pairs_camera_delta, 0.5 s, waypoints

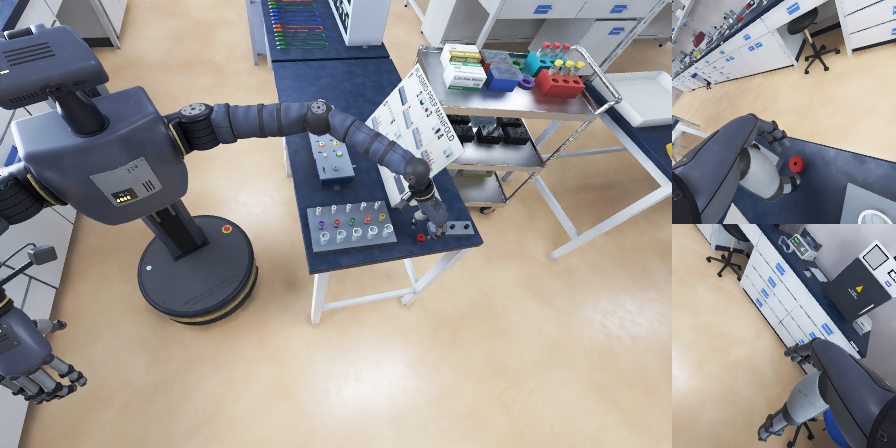R -483 233 542, -9 50 86, 58 73 -37, 96, tips 15 -12 123, 21 106 124, 4 106 125, -13 107 122, -28 104 102. L 274 20 945, -10 50 86, -84 -50 20, 40, tips 15 -19 124, 24 -74 125, 6 -74 125, -10 -40 66, -21 -39 59. Base. Camera 1663, 9 -50 -86

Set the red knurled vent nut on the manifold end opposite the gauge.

R: position x=-1 y=+1 z=+0 | L: position x=+10 y=+12 z=+24 rotation rx=+0.9 ry=-2.5 rz=-5.2 grip=+1 thumb thumb_x=+0 thumb_y=+0 thumb_z=+0 index index_x=+0 index_y=+0 index_z=+0 middle middle_x=+0 middle_y=+0 middle_z=+0 ring ring_x=+0 ring_y=+0 ring_z=+1 little little_x=+0 little_y=+0 little_z=+0
